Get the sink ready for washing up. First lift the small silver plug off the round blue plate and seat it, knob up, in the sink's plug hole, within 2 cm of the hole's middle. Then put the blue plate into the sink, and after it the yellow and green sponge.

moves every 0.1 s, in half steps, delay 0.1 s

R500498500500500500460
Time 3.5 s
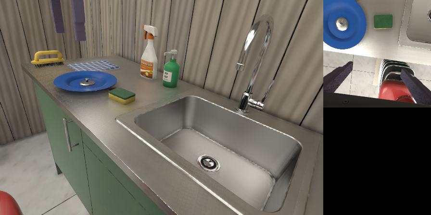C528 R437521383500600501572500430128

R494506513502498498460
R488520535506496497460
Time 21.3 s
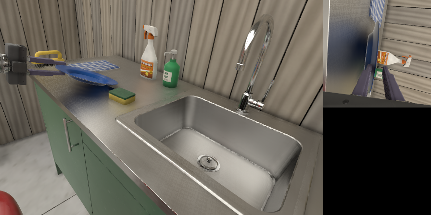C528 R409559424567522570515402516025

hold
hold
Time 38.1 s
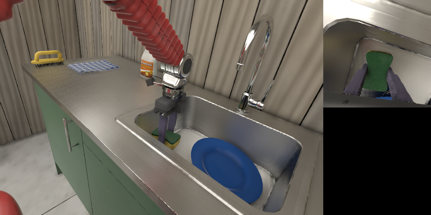C528 R516606380500600499556501583049

R503578495
R501556496
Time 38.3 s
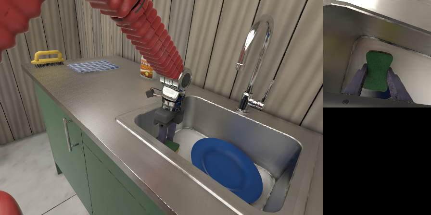C528 R516615379499600500556501583049

R500538498
R500518500
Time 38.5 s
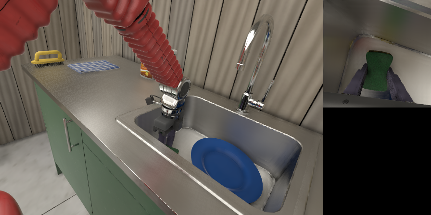C528 R516621379499600500556500583049

hold
hold
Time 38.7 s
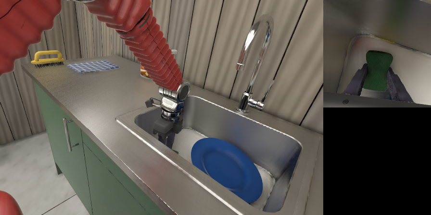C528 R516623379500600500556500583049

R500498500500500500531
hold
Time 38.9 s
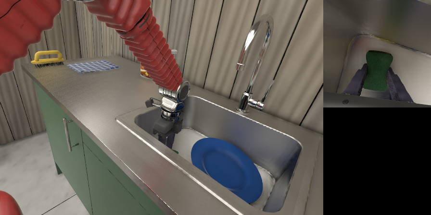C528 R516623379500600500556500583049

hold
hold
